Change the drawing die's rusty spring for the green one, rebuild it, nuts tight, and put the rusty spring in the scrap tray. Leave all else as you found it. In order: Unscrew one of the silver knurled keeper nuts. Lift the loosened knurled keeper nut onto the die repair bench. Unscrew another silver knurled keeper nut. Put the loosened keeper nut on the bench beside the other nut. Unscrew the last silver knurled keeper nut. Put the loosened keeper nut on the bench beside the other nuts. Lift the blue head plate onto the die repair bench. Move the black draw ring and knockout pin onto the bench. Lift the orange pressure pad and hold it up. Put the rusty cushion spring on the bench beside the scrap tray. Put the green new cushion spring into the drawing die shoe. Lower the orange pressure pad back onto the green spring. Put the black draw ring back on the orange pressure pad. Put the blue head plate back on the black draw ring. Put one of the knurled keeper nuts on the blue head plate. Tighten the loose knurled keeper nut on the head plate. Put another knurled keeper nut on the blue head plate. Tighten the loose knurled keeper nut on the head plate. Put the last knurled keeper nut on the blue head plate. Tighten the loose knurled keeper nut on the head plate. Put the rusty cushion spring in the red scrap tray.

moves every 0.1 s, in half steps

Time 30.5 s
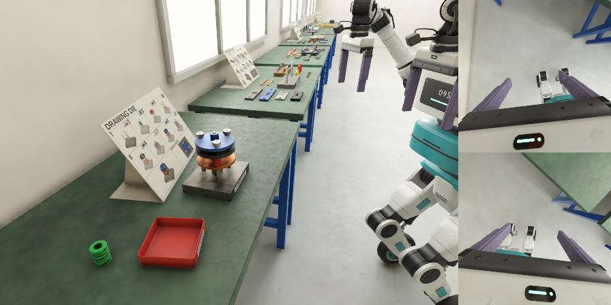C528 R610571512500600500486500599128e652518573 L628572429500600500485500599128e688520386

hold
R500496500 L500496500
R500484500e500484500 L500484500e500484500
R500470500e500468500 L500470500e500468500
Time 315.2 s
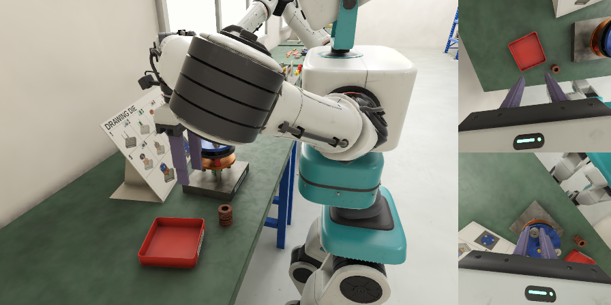C528 R493593467500600500516500401025e542495515 L474582384500600500535500594054e498514313

R500502500500616500500e500496494
R500502500500616500500e497504503
R500502500500616500500e497502500
R500502500500616500500e499498496
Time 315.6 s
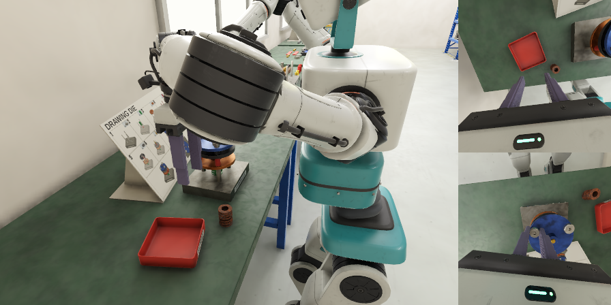C528 R493593466500600500434500425025e542494514 L474582384500600500535500594054e498514313

R500502500500616500500e500500497
R500502500500616500500e497506503
R499504501500608500510e499500496
R499504501500566500508
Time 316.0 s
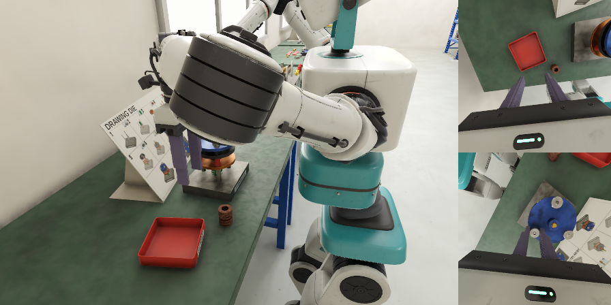C528 R493593466500600500400500496025e542494514 L474582384500600500535500594054e498514313

R500502500500524500500
hold
R500500500500490500500
R500500500500450500500
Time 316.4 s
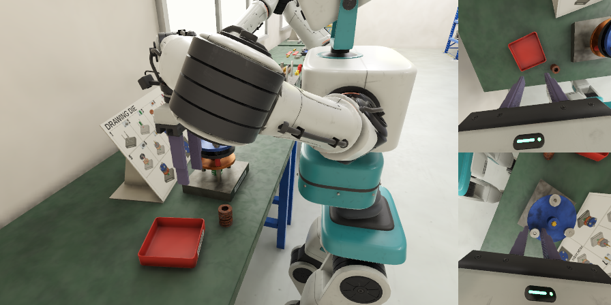C528 R493593466500600500400500493033e542494513 L474582384500600500535500594054e498514313

R500500500500408500500
R500500500500388500500
R500500500500384500500
R500500500500384500500
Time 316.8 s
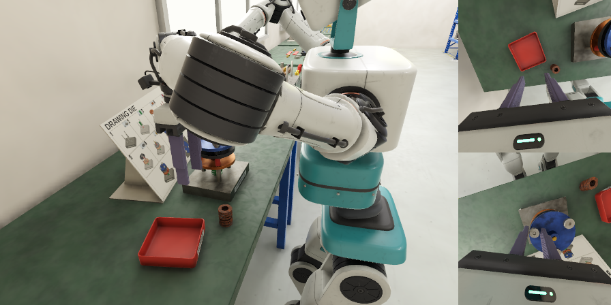C528 R493593466500600500439500421033e540501520 L474582384500600500535500594054e498514313

R500500500500384500500e491528520
R500500500500384500500
R500500500500384500500
R500500500500384500500
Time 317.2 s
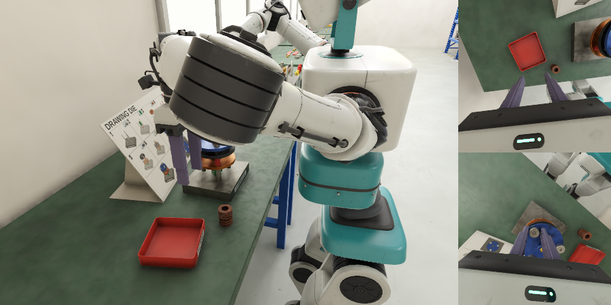C528 R493593466500600500522500402033e537508524 L474582384500600500535500594054e498514313

R500500500500384500500e494524514
R500500500500384500500
R500500500500384500500
R500500500500386500500e494522508
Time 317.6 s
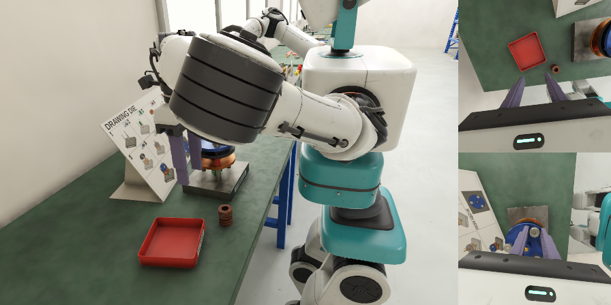C528 R493593466500600500589500455033e536514527 L474582384500600500535500594054e498514313

R500500500500386500500
R500500500500384500500
R500500500500384500500e494524508
R500500500500384500500
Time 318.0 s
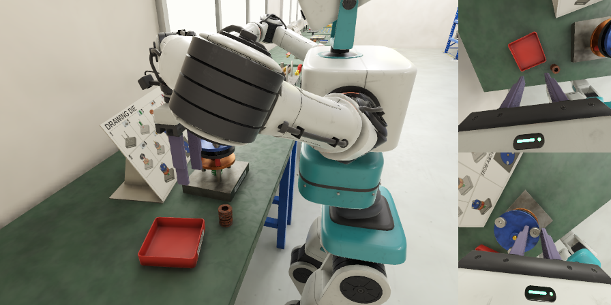C528 R493593466499600500596501529033e535519529 L474582384500600500535500594054e498514313

R500500500501384499500e493520504
R500500500501384499500
R500500500500384500500e494518503
R500500500500384500500
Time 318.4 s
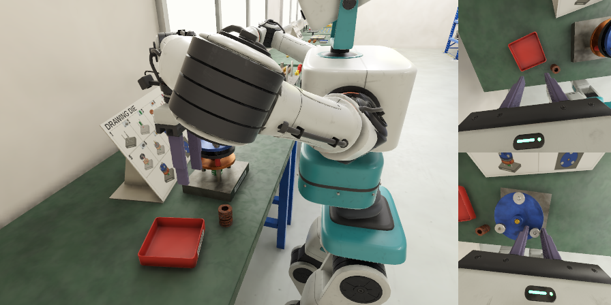C528 R493593467500600500528500596033e533523530 L474582384500600500535500594054e498514313

R500500500500384500500
R500500500500386500500e496514501
R500500500500392500467
R500500500500432500500
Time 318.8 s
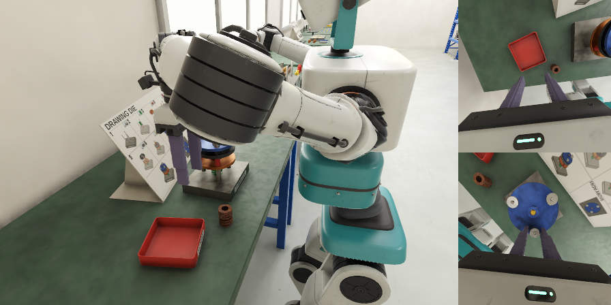C528 R493593466500600500450500586033e532527531 L474582384500600500535500594054e498514313

R500502500500474500500
R500500500
hold
hold
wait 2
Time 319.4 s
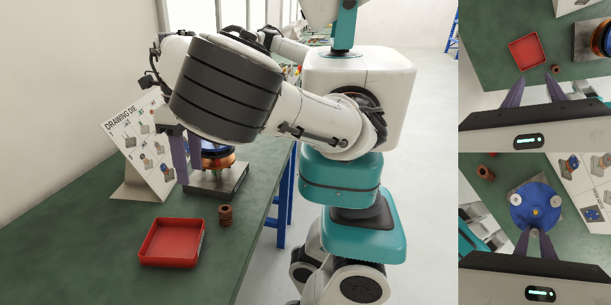C528 R493593466500600500445500584025e532528531 L474582384500600500535500594054e498514313

R500500500500550500500
R500500500500598500500e504480496
R500500500500614500500
R500500500500616500500
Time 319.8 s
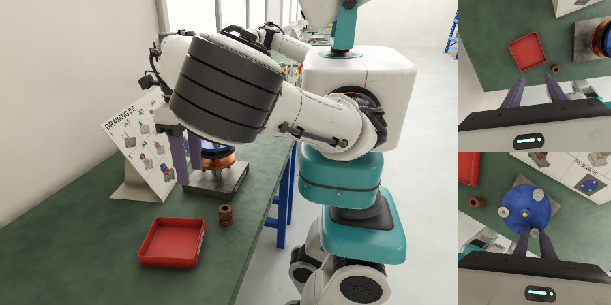C528 R493593467500600500500500600025e533525530 L474582384500600500535500594054e498514313

R500500500500616500500e503482494
R500500500500616500500
R500500500500616500500e504476493
R500500500500616500500
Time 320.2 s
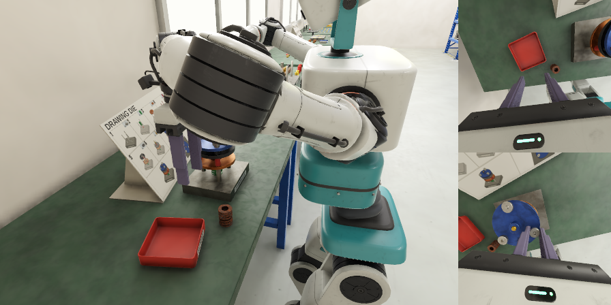C528 R493593467500600500577500563025e534521529 L474582384500600500535500594054e498514313

R500500500500616500500
R500500500500616500500e506476492
R500500500500616500500
R500500500500616500500
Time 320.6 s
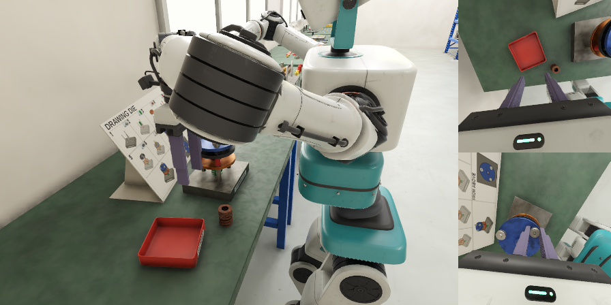C528 R493593467500600500598500481025e535516528 L474582384500600500535500594054e498514313

R500500500500616500500e507474490
R499500499500616500500
R499500499500618500500
R500500500499616501500e510472488
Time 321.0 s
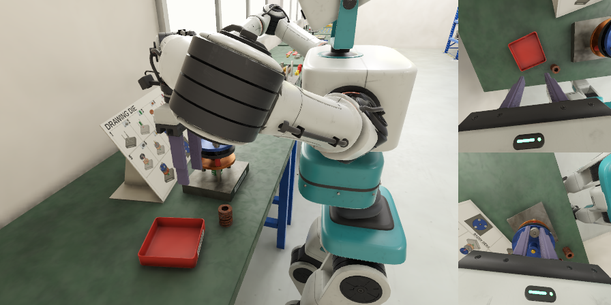C528 R493593467500600500547500412025e536511526 L474582384500600500535500594054e498514313

R500500500500616500500
R500500500500616500500
R500500500500616500500e510468482
R500500500500616500500
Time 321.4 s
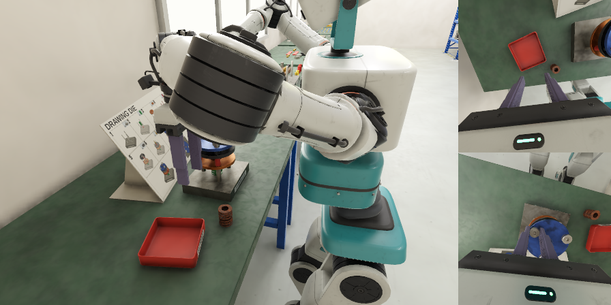C528 R493593467500600500462500407025e539504522 L474582384500600500535500594054e498514313

R500500500500616500500
R500500500500616500500
R500500500500616500500e512464469
R500500500500608500510
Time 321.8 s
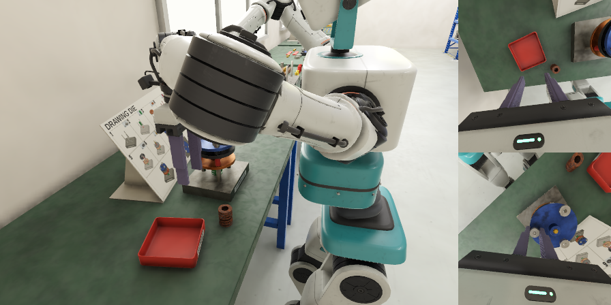C528 R493593466500600500404500470025e541497517 L474582384500600500535500594054e498514313

R500500500501568501508
hold
R500500500500502500500
hold
